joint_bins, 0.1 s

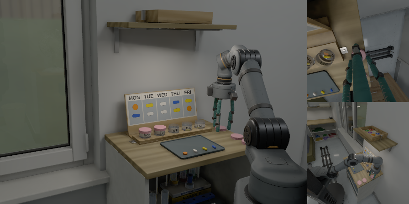R joints 82 -11 42 61 -27 91 -83, 229 -585 815, 0 0 -100, -27 -96 0, 60. Torso joints 565. Base. Camera 183 742 1253, 26 -93 -25, -96 -27 2

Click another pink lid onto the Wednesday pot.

128 128 128 128 128 128 128 97 128 128 128 128
